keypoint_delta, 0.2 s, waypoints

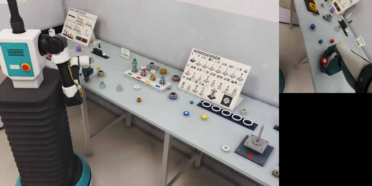R -379 1003 1716, 0 100 0, -9 0 100, 37, tips 15 20 124, 24 72 125, 6 73 125, -10 40 66, -21 39 60. Base. Camera 1017, 1 55 84, 100 -2 0

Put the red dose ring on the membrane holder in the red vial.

R500500500499501508501501493t500504500i500495500m500496500r500500500l500500500 B500500500
